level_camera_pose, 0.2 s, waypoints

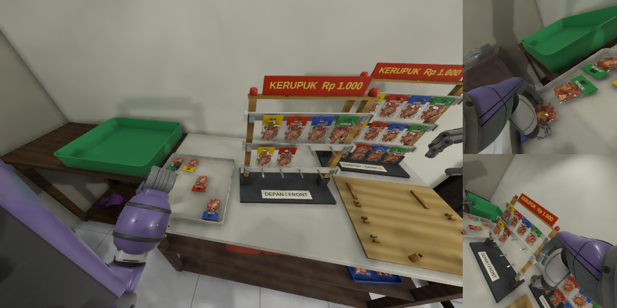R 462 228 245, -20 91 37, -44 -42 79, 30, tips 15 24 124, 21 69 125, 3 69 125, -12 70 121. L -291 530 363, 4 99 16, 96 1 -27, 48, tips 15 -15 124, 24 -79 125, 6 -78 125, -10 -41 61. Base. Head 29 40. Camera 1271, 0 64 76, 100 0 0
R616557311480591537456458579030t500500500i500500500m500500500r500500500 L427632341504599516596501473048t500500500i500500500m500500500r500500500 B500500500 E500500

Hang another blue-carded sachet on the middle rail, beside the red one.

Rt500499500i500501500r499500501 L427631341504599516596501473034t500496499i500501500m500503500
